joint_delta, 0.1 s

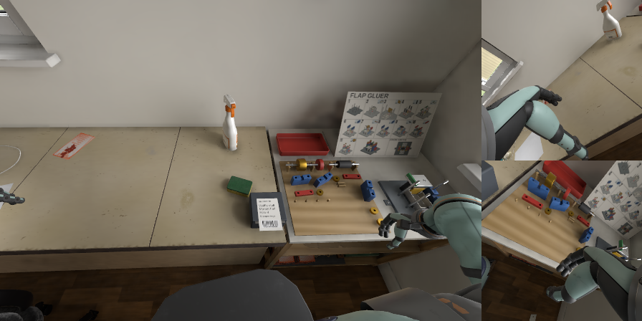R joints -31 37 35 131 87 -117 64, 183 -463 853, -37 21 -91, 78 -46 -42, 30, tips 13 18 105, 17 60 105, 4 61 105. L joints 35 136 -51 140 81 -25 59, 338 398 1029, -1 -1 -100, -100 0 1, 81, tips 13 10 103, 18 -89 104, 3 -90 105. Torso joints 262. Base. Head -12 45. Camera 125 -12 1383, 61 -15 -78, -21 -98 3

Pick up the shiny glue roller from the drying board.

R501498503493500503491501t500500500i500500500m500500500 L502501506506498492511500 B507531499 E500500
